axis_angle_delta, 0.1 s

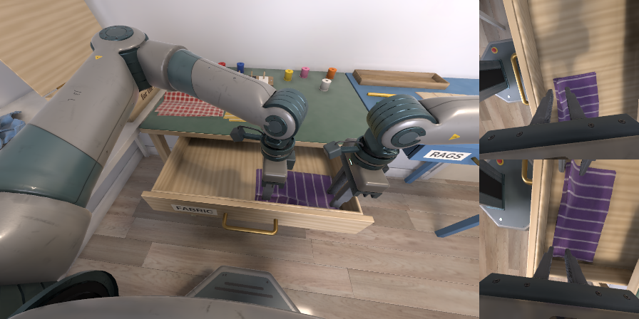R 398 -224 753, 0 0 -100, 100 0 0, 29. L 398 -37 753, 0 0 -100, 100 0 0, 31. Base. Camera 132 8 1192, 64 8 -76, 12 -99 0

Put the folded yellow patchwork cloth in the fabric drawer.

right position: 0.6 0.4 4.8; rotation: -0.57 0.81 0.14 0.1; gripper: 3.0
left position: 0.7 0.4 4.9; rotation: 0.55 0.82 -0.17 0.1; gripper: 3.3
base: 0.0 0.0 0.0
